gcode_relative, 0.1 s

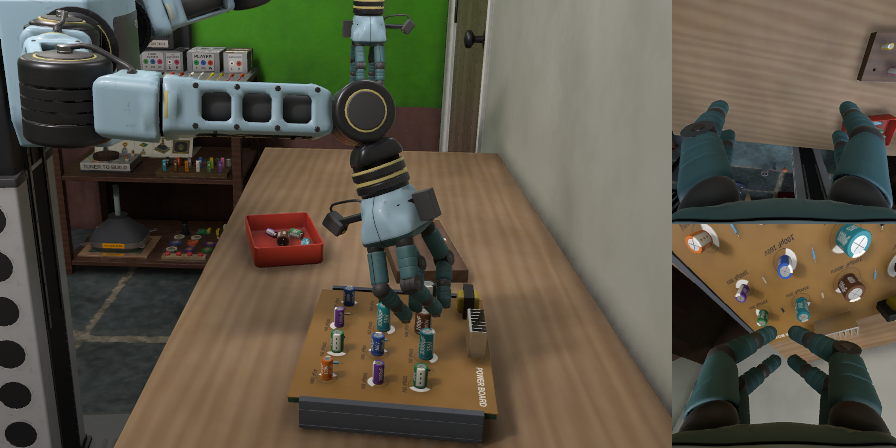R 522 -562 115, 32 -25 -91, 59 80 -1, 11, tips 18 -15 130, 19 12 129, -19 11 129, -19 -11 129. L 542 177 233, 0 0 -100, 0 -100 0, 112, tips 19 66 131, 19 -66 131, -19 -66 131, -19 66 131. Base. Camera 359 -1288 480, 8 93 -35, 100 -8 2

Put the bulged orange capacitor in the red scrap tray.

T1 G91 G1 X0.7 Y16.6 Z0.0 A0.8 B2.3 C9.0 S17.9
T1 M100 (thumb) 0.0 -5.1 1.6
T1 M100 (index) 0.0 7.9 3.1
T1 M100 (middle) 0.0 7.9 2.8
T1 M100 (ring) 0.0 -7.9 2.8
